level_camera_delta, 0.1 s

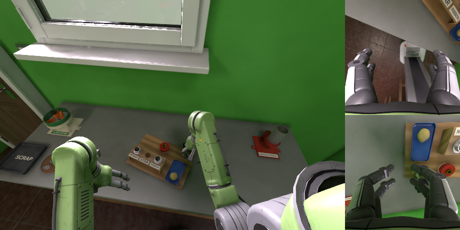R 106 656 343, 1 100 0, -91 1 41, 34, tips 19 -25 147, 18 25 147, -18 25 146, -18 -25 147. L -246 599 185, 0 100 0, 98 0 22, 126, tips 18 74 147, 18 -74 147, -18 -74 147, -18 74 147. Base. Camera 801, 0 73 68, 100 0 0

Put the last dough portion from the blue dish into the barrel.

R454524479500500501499t500500500i500500500m500500500r500500500 L500500500 B500500500
